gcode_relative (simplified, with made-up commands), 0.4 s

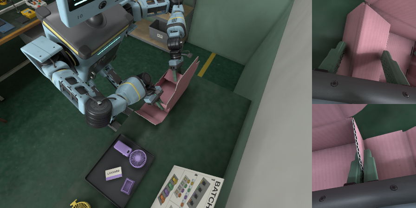R 529 -24 810, 66 0 -75, -1 -100 0, 3. L 506 198 846, 45 -35 -82, -2 -92 38, 64. Base. Camera 723 -425 1596, -26 44 -86, 84 55 2

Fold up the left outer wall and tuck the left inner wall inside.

T1 G91 G1 X0.0 Y0.0 Z0.0 A0.0 B0.0 C0.0 S4.2
T2 G91 G1 X18.3 Y8.0 Z-21.4 A14.7 B-3.1 C0.5 S63.9
